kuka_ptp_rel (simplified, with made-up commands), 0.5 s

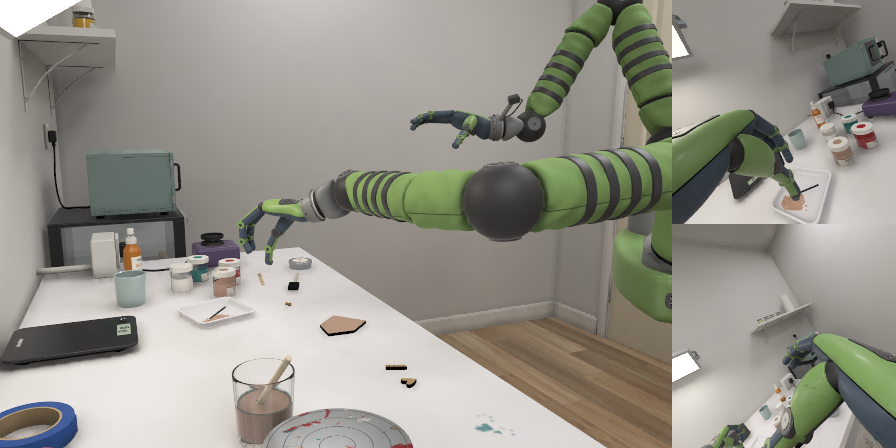R joints -7 14 -2 142 -19 -58 52, 586 -85 378, 52 80 -30, 84 -41 36, 118, tips 15 -28 141, 23 110 144, 6 110 144. L joints 49 79 74 92 22 -50 -98, 858 290 141, 52 -4 -86, -84 -19 -50, 30, tips 15 -18 147, 23 -64 144, 6 -64 144. Torso joints 464. Camera 258 1266 400, 40 -90 -17, -92 -40 -1

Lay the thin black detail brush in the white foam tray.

R: PTP_REL {A1 0.01, A2 0.08, A3 -0.01, A4 -0.04, A5 -0.01, A6 -0.03, A7 0.00}
L: PTP_REL {A1 1.78, A2 -0.01, A3 0.35, A4 3.80, A5 -4.12, A6 -1.65, A7 2.47}
L: GRIP(30.7)
